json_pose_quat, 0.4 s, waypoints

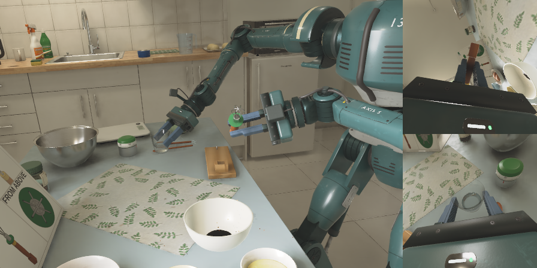R 478 -462 67, 83 0 -56, 0 -100 1, 57. L 463 -105 195, 75 -62 -24, 21 57 -80, 16. Base. Camera 918 473 450, -50 -79 -34, -83 55 -5
{"right": {"position": [0.478, -0.462, 0.067], "rotation": [0.003, 0.884, 0.001, 0.467], "gripper": 0.057}, "left": {"position": [0.463, -0.105, 0.195], "rotation": [0.416, -0.107, 0.781, -0.454], "gripper": 0.016}, "base": [0.000, 0.000, 0.000]}

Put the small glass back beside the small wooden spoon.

{"right": {"position": [0.478, -0.462, 0.042], "rotation": [0.004, 0.884, 0.000, 0.467], "gripper": 0.048}, "left": {"position": [0.417, -0.126, 0.180], "rotation": [0.555, 0.186, 0.751, -0.306], "gripper": 0.000}}
